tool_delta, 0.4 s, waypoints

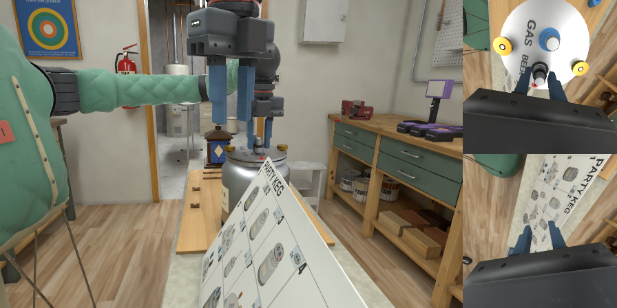R 1 45 363, -1 100 0, 76 0 65, 34. L 72 161 663, 0 100 0, 99 0 14, 34. Base. Camera 1189, 0 27 96, 100 -1 0

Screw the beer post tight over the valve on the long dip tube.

R500500500500500500500 L500500500500500398500 B500500500
